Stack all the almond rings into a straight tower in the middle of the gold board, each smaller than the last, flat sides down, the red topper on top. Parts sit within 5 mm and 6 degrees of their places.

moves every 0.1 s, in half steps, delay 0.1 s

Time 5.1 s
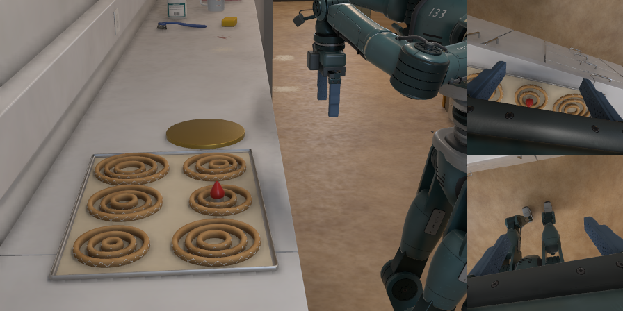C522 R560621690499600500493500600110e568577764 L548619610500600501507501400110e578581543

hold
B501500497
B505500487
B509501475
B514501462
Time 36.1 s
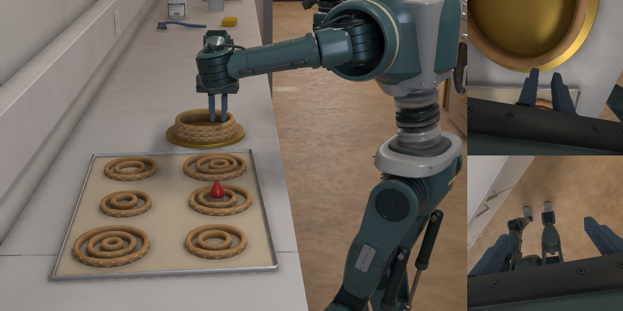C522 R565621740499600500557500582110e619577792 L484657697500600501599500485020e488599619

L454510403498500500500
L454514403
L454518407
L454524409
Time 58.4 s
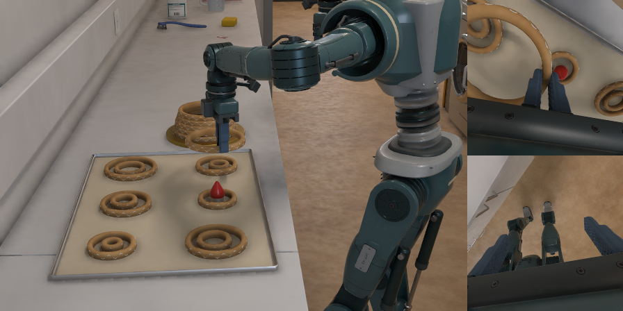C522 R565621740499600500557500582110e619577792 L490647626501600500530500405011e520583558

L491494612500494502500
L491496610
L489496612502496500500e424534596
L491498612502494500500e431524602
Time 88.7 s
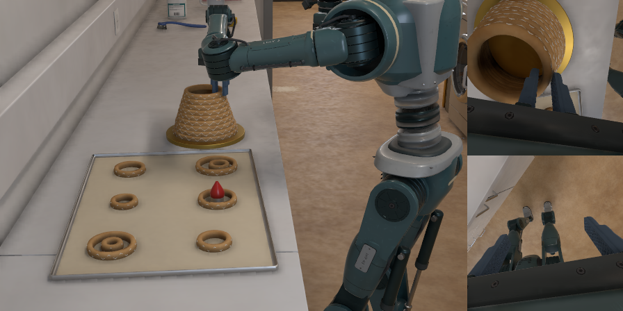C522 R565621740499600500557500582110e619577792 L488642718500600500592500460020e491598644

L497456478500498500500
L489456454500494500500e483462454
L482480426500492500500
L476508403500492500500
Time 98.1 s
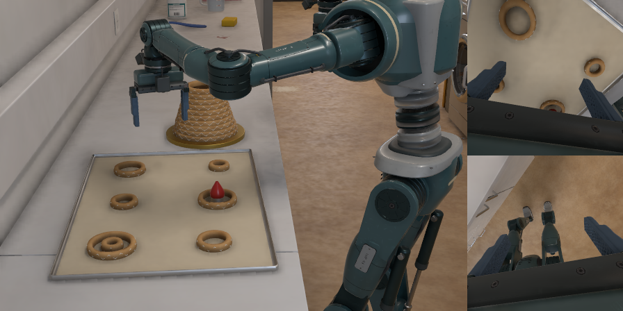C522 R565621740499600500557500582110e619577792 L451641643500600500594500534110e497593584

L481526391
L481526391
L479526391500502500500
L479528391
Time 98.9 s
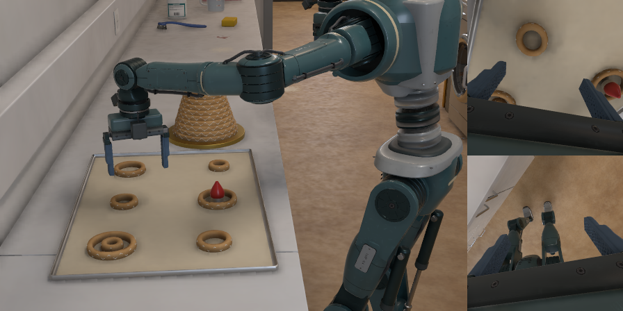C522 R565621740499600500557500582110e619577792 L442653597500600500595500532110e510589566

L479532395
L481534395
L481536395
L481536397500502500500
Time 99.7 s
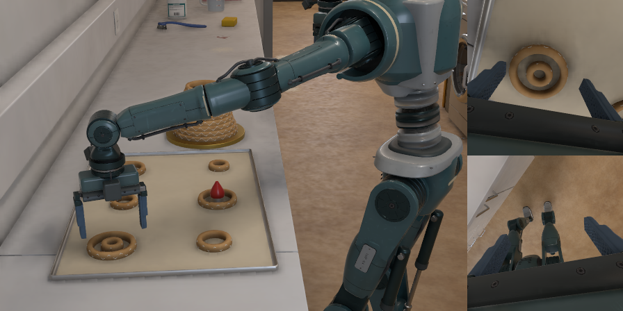C522 R565621740499600500557500582110e619577792 L434667556500600501595500531110e506595571

L498506490
hold
hold
L498500500
L498504500
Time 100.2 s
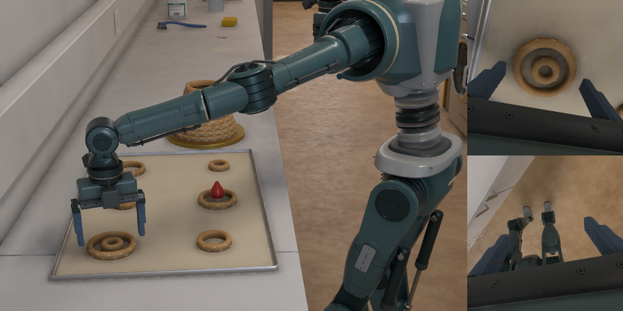C522 R565621740499600500557500582110e619577792 L434668555500600500595500531110e505596572

L498508500
L498510500
L500512502500502500500
L500512502
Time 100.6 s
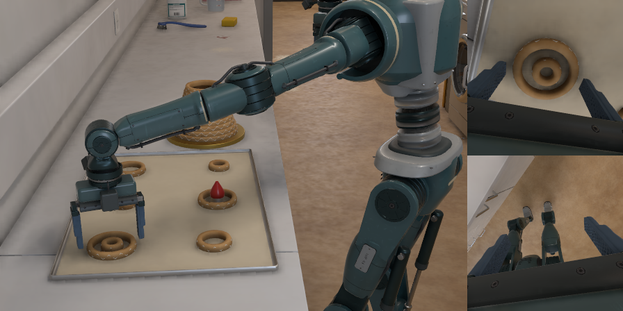C522 R565621740499600500557500582110e619577792 L434670555500600500595500530110e505597574

L500512500
L500512500
L500510500
L500506500
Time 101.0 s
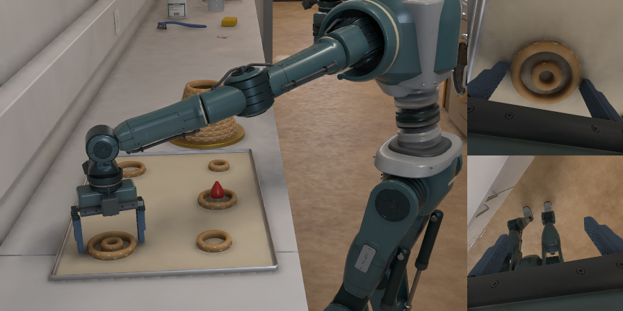C522 R565621740499600500557500582110e619577792 L434673555500600500595500530110e504599575

hold
hold
hold
L500500500500500500482
hold
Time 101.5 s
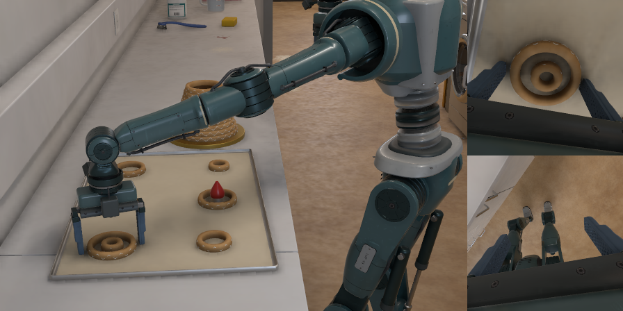C522 R565621740499600500557500582110e619577792 L434673555500600500595500530106e504599575

hold
hold
L500490500
L500474500500500500497
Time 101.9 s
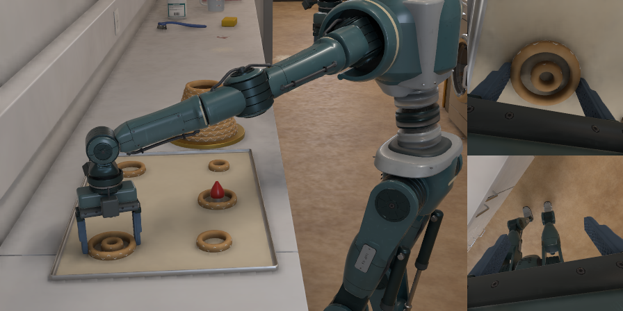C522 R565621740499600500557500582110e619577792 L434672555500600500595500530094e504598575

L504456512500498500500
L509444532500496500500
L515440556500496500500
L520446579500496500500
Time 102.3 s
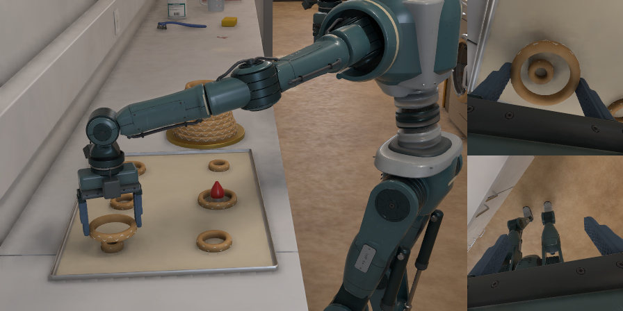C522 R565621740499600500557500582110e619577792 L436662562500600500595500532093e509592567

L524452595500494500500
L525458601500494500500
L525464603500494500500
L525468603500494498500
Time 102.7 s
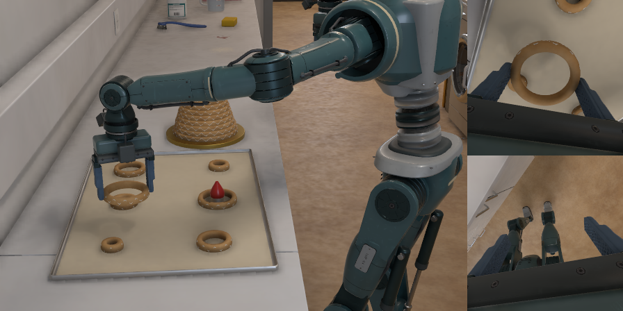C522 R565621740499600500557500582110e619577792 L441652583499600499593501536093e513587563

L523470605502494498500
L523472607502494500500
L525474605500494500500
L527474603500494500500e477506519
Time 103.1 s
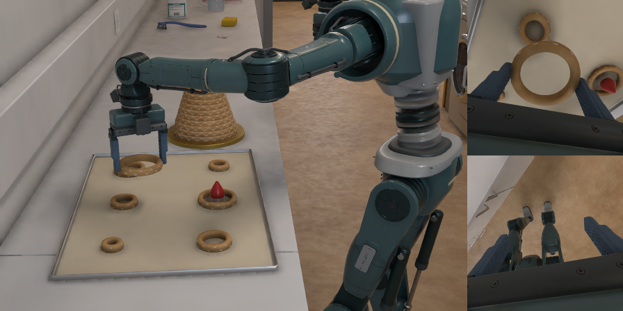C522 R565621740499600500557500582110e619577792 L446646605500600500592500540093e511589566

L525476605e473506527
L525476607502494500500e467508535
L525480607500494500500
L525480605500494500500
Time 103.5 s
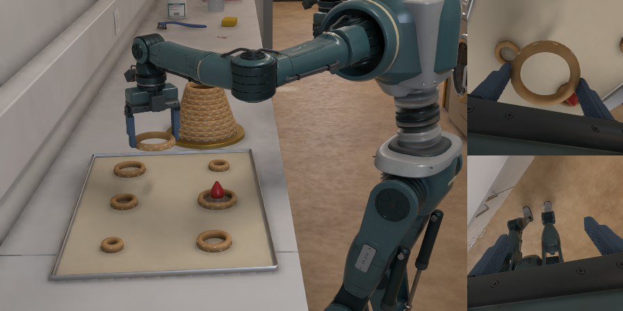C522 R565621740499600500557500582110e619577792 L452641628499600500590501544093e504590573

L525480605500494498500
L527480605500494498500
L525482607502494500500
L525482605502494500500
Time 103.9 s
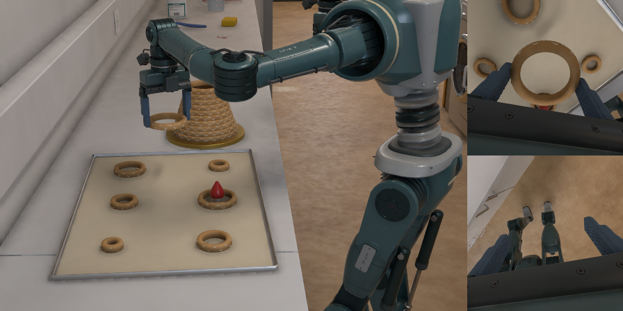C522 R565621740499600500557500582110e619577792 L458637650500600500588500548093e496593586

L527484607500496500500
L525484605500496500500
L525486605500494500500
L525486607502494500500
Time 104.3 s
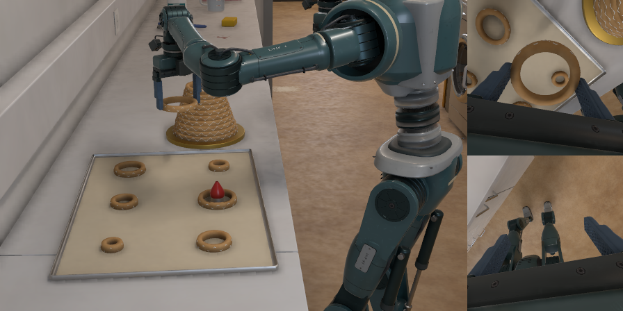C522 R565621740499600500557500582110e619577792 L464634673500600500586500551093e489595605

L527488607502494500500e484490592
L527488607500494500500e490480590
L525490605500494500500e496476590
L525492607e501478598
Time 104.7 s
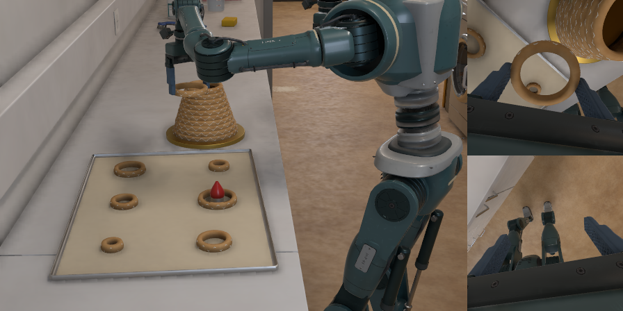C522 R565621740499600500557500582110e619576792 L470631696501600500583500555093e487592625

L525496607500496502500
L527500607500494502500
L524508593502494500500
L518518568502496500500
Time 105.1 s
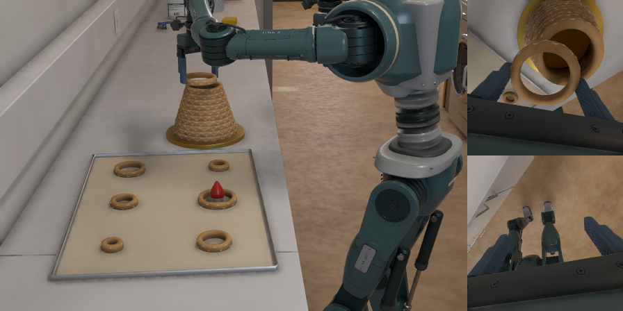C522 R566621740499600500557500582110e619577792 L475631718500600499581500558093e490589646

L511518540
L504510516
hold
hold
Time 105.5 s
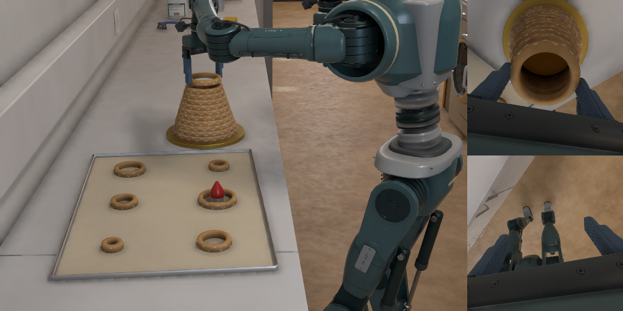C522 R565621740499600500557500582110e619577792 L477634724500600500581500559093e492590651

hold
L500502500
L500504500500498500500
L500508498
L500510498
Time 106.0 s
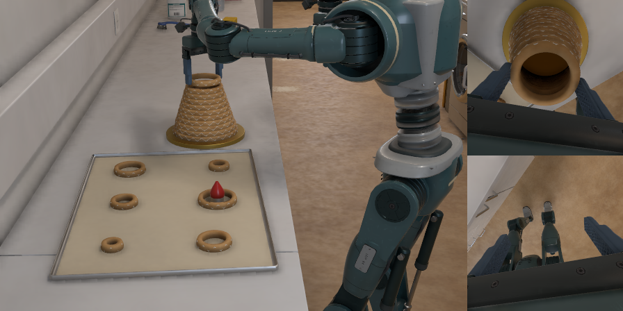C522 R565621740499600500557500582110e619577792 L477635723500600500580500560093e492590651

L500508500
L500504500
hold
hold
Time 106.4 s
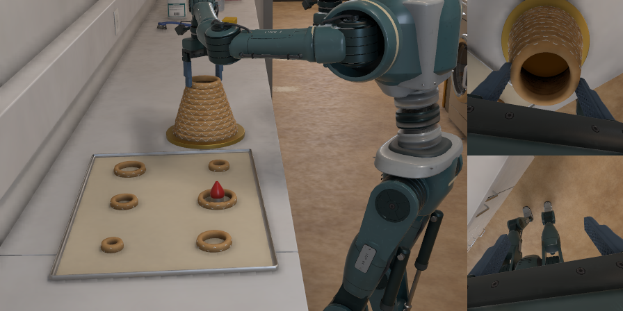C522 R565621740499600500557500582110e619577792 L477636723500600500580500560093e492591650

hold
L500500500500500500509
hold
hold
hold
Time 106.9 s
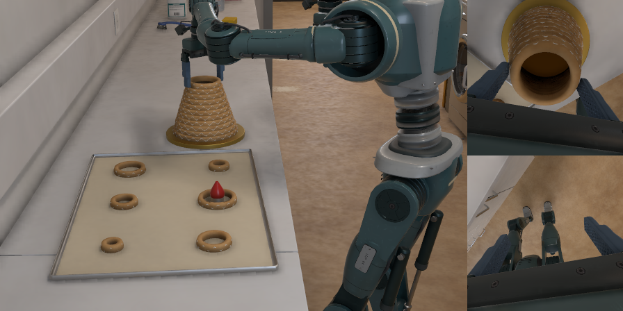C522 R565621740499600500557500582110e619577792 L477636723500600500580500560102e492591650

L500490500
L500476500
L502466484
L505466456500498500500
L504472428500496500500
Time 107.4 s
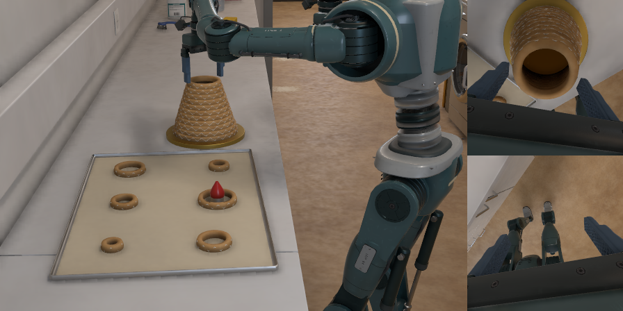C522 R566621740499600500557500582110e619577792 L477631721500600500580500560102e490589646

L506486408500496500500e476488407
L509500396500496500500e483492392
L511506390500496498500e489502388
L511510392500496498500
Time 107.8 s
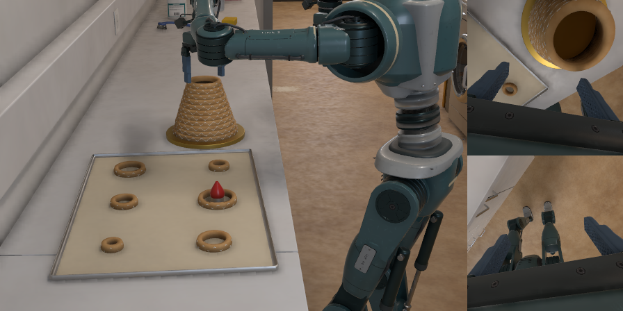C522 R565621740499600500557500582110e619576792 L478628701499600501578500562102e486588624

L511518394498494500500
L509516394498494500500
L509520394498496498500
L509522394500496498500
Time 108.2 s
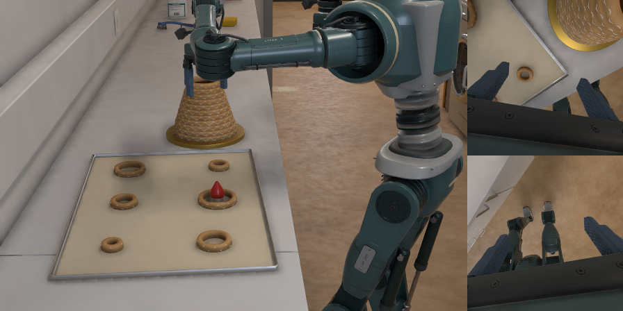C522 R565621740499600500557500582110e619577792 L480632678499600500576500565102e489590602

L511524396500496500500
L511526396500496500500
L509528396498496500500
L509532398498494498500
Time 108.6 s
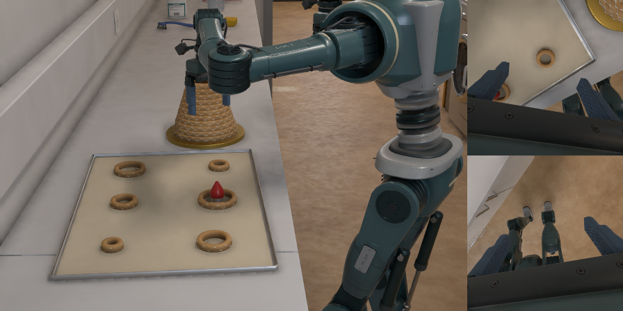C522 R565621740499600500557500582110e619577792 L482637656499600501574500567102e499590579

L509534400
L508538402500496500500
L510542402500494500500
L510546406
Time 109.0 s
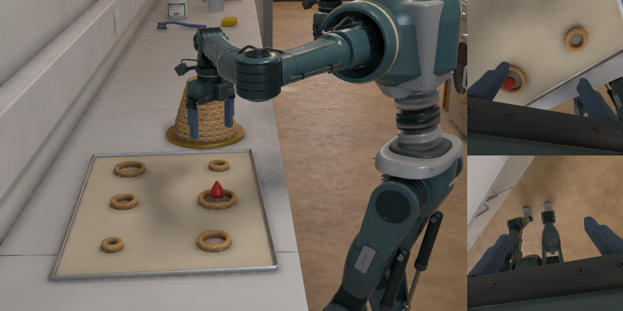C522 R565621740499600500557500582110e619577792 L484645634500600500572500570102e514587562

L508552406498496500500
L506560414500496500500
L506570422500494500500
L505570442
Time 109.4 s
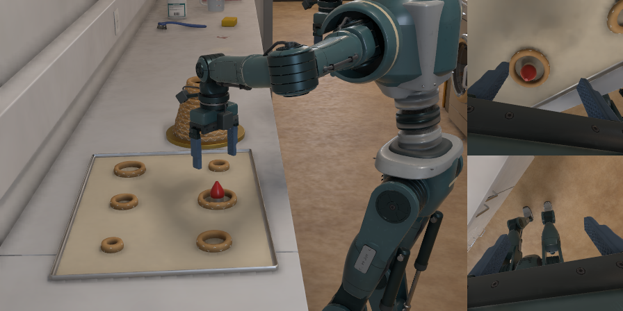C522 R566621740499600500557500582110e619577792 L486657615500600500569500572102e527581554

L503562466
L500542486500498500500
L500520496
L500504500
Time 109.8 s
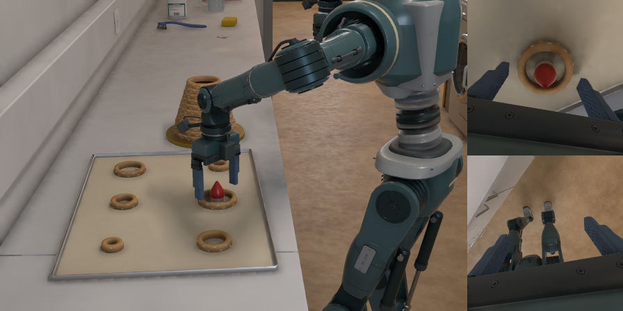C522 R565621740499600500557500582110e619577792 L487668608500600500567500574102e527581554

hold
hold
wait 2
L500504500
L500508502
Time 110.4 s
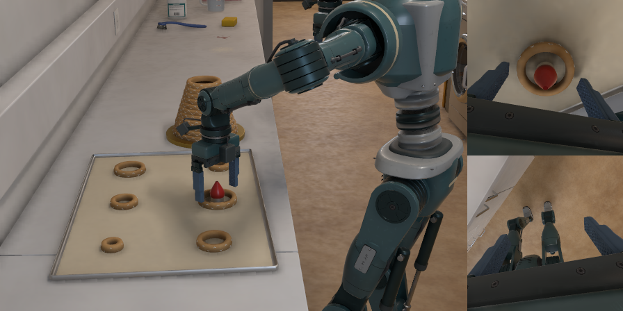C522 R565621740499600500557500582110e619577792 L487668608500600500567500574102e527581554

L500510502
L500512500
L500512500
L502512500
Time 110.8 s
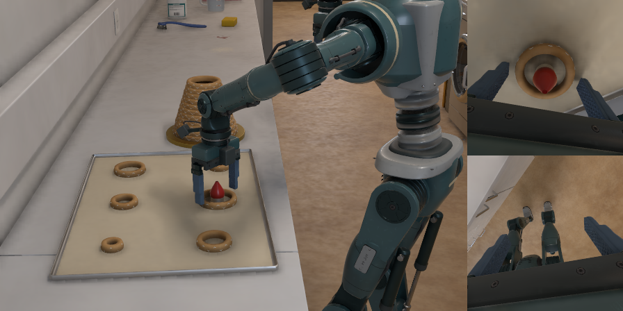C522 R565621740499600500557500582110e619577792 L487671608500600500567500574102e526581554

L500510500
L500510500
hold
hold
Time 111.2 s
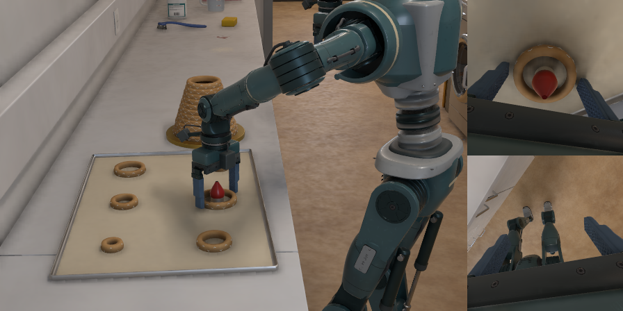C522 R565621740499600500557500582110e619577792 L487673608500600500567500574102e525582555

hold
L500500500500500500482
hold
hold
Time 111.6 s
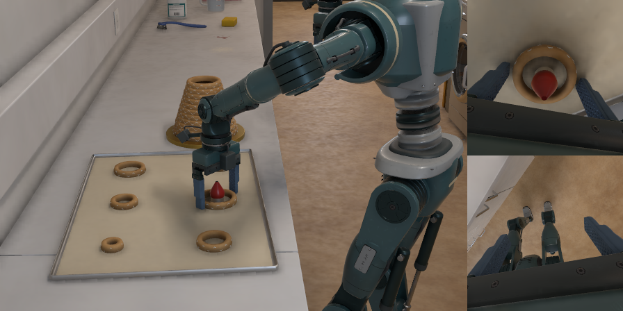C522 R565621740499600500557500582110e619577792 L487673608500600500567500574091e525582555

hold
L500492500500500500497
L500474500
L500452498
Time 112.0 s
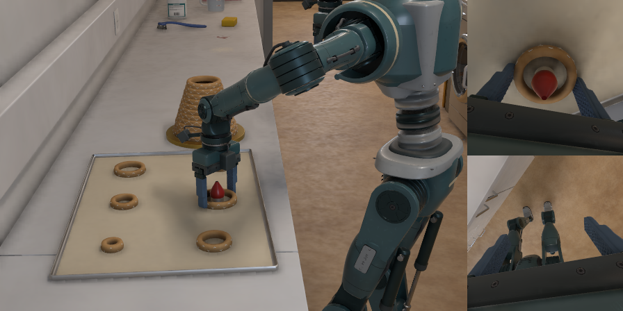C522 R565621740499600500557500582110e619577792 L487672608500600500567500574085e526581554

L502432498
L500422512
L497422532
L495432554500498500500
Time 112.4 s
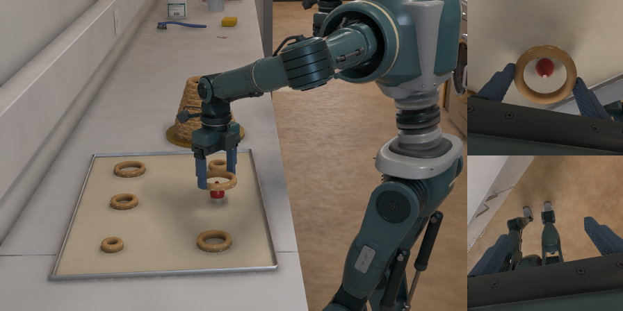C522 R566621740499600500557500582110e619577792 L487657610500600500567500574085e529579553

L492440580
L490446596500498500500
L489452602e417532558
L489460606500498500500e412528570
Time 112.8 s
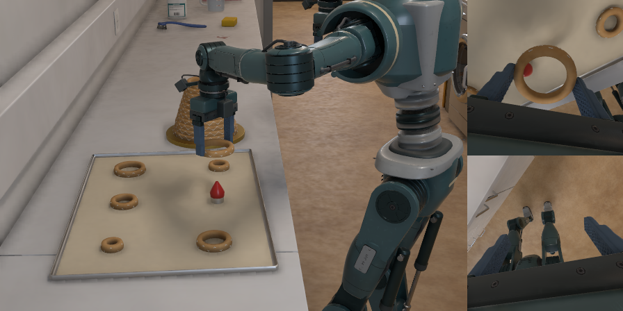C522 R565621740499600500557500582110e619577792 L485644627500600500567500575085e515586561

L489464606500498500500e416524582
L489468608500498500500
L491470608
L491472610500498500500
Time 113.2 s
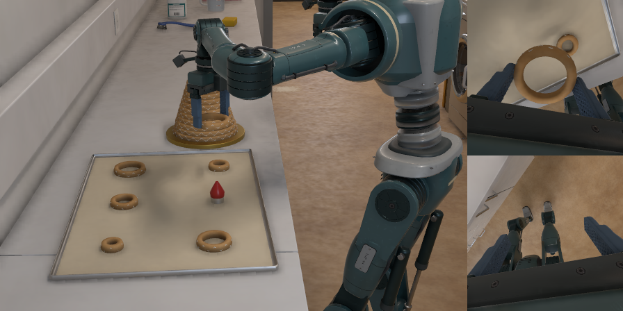C522 R565621740499600500557500582110e619577792 L483637650500600500566500576085e499590580

L489472610
L489474612502498500500
L489478610
L491482610
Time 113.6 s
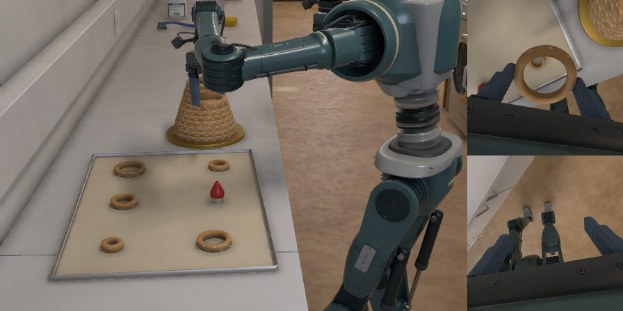C522 R565621740499600500557500582110e619577792 L481631674500600500564500576085e489592604

L491482612500498500500e481476610
L491484612e491466606
L489486610502498502500e499474606
L489494612
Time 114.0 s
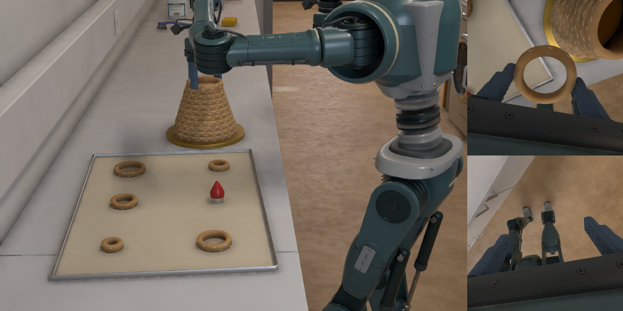C522 R565621740499600500557500582110e619576792 L479627698501600500564500577085e487586628

L489502612
L490508598500498500500
L492522572
L495522542
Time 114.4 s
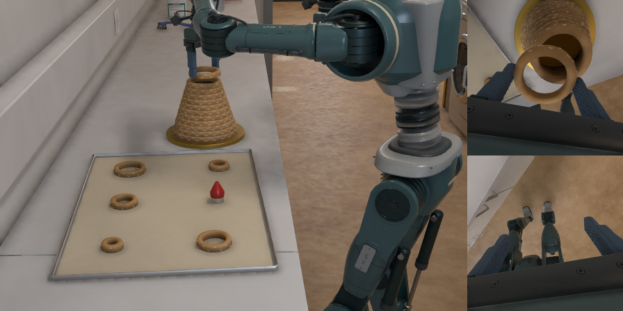C522 R565621740499600500557500582110e619577792 L477628720501600499562500578085e491585649

L498512516
hold
L498500498502500502500
hold
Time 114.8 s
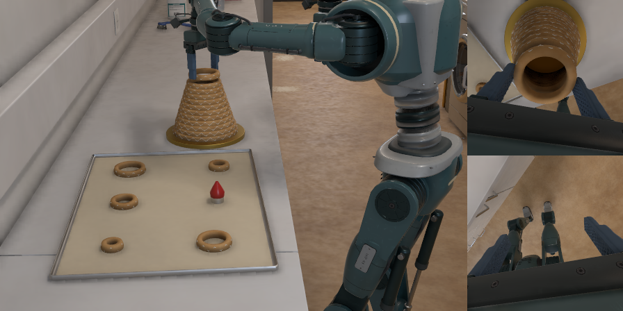C522 R565621740499600500557500582110e619577792 L477630724500600500562500578085e492586651

hold
L500504500
L498506500
L498510500
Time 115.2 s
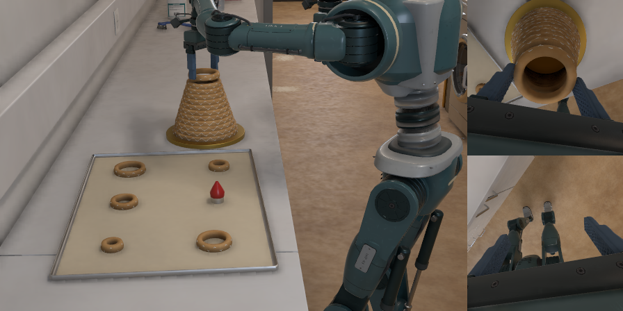C522 R565621740499600500557500582110e619577792 L477631723500600500562500578085e492586650

L500510502
L500508500
L500504500
hold
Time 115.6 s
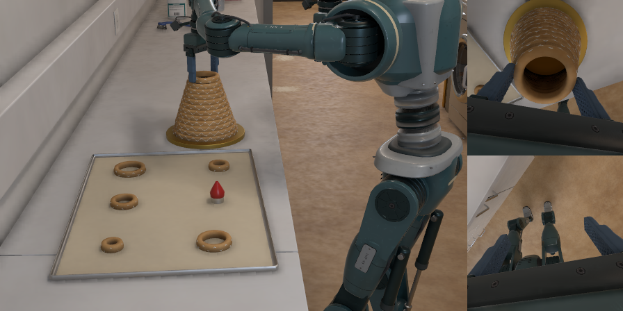C522 R565621740499600500557500582110e619577792 L476632723500600500562500578085e492587650

hold
hold
L500500500500500500508
hold
hold
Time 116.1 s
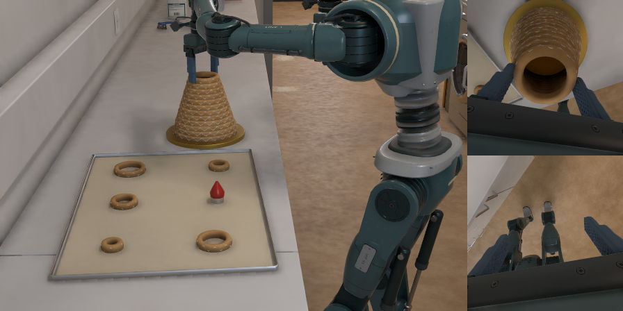C522 R565621740499600500557500582110e619577792 L476633724500600500562500578093e492587650

hold
L500490500
L500476500
L492464488500504500500
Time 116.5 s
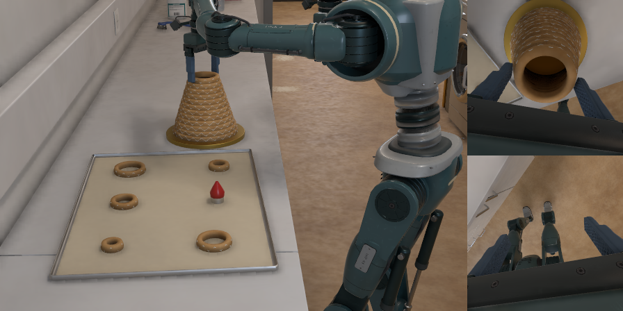C522 R565621740499600500557500582110e619577792 L476630724500600500562500578093e492586651

L479460467500508500500
L461468443500512498500
L450482425500516498500
L442496413500516500500
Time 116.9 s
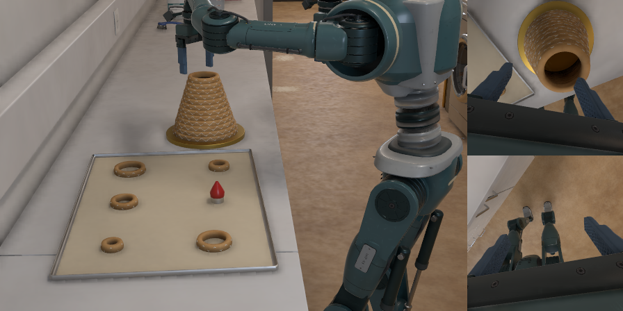C522 R565621740499600500557500582110e619577792 L469624713500600500569500572093e489583641

L442506412500516500500
L442516412498518500500
L444522413498518500500
L444526415500516500500
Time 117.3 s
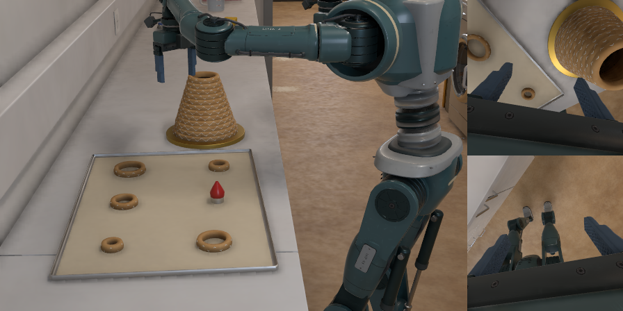C522 R565621740499600500557500582110e619577792 L456627694500600500578500563093e486585626

L444530417500516500500
L446538419500516500500
L448544421500516500500
L448550423500516500500
